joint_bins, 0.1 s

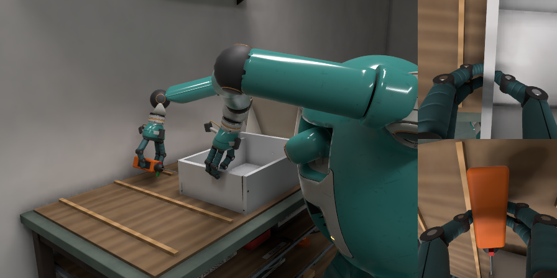R joints 59 89 -53 77 107 -64 139, 520 -501 81, 24 21 -95, -72 -62 -32, 35, tips 0 -24 144, 12 29 146, -12 29 147. L joints 125 4 -90 91 -96 60 -22, 317 -256 119, 22 -27 -94, -77 -64 1, 8, tips 0 15 144, 12 -10 146, -12 -10 146. Torso joints 453. Base. Camera 504 799 480, -15 -96 -24, -99 16 -3

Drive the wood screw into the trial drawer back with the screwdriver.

128 127 128 126 128 127 127 41 128 128 128 128 128 128 128 128 128 128 128 128 129 128 128 128 0 128 128 128 128 128 128 128 128 128 128 128 128 128
